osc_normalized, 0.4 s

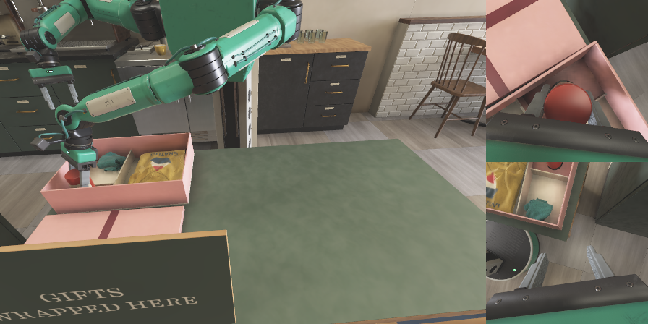R 359 -495 218, 30 22 -93, 66 -75 3, 65. L 594 -295 77, 34 -15 -93, -41 -91 0, 55. Base. Camera 985 304 541, -77 -18 -61, -21 98 -2

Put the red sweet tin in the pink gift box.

[0.000, 0.000, 0.000, 0.000, 0.000, 0.000, -0.18, 0.009, 0.006, -0.024, 0.000, 0.000, 0.000, 0.18, 0.000, 0.000, 0.000]
